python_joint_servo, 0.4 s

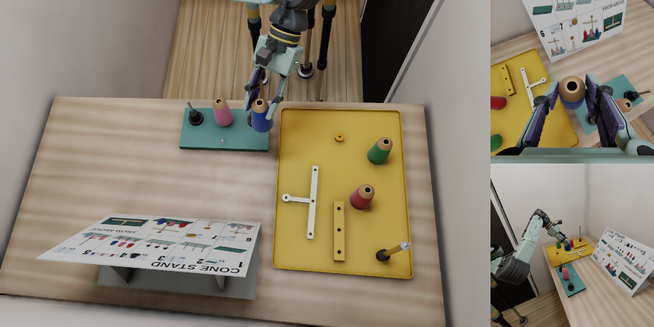R joints 78 108 -58 121 81 -103 -98, 679 -169 247, 51 -42 -75, -64 -77 0, 42. Torso joints 618. Base. Camera 1083 -177 938, -37 -6 -93, 12 99 -11
arm.servo_j([1.358, 1.885, -1.012, 2.113, 1.406, -1.806, -1.715])
arm.gripper.move(0.042)
torso.move(0.618)
base.move(0.000, 0.000, 0.000)

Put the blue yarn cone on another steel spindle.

arm.servo_j([1.622, 1.868, -1.000, 2.174, 1.426, -1.754, -1.758])
arm.gripper.move(0.025)
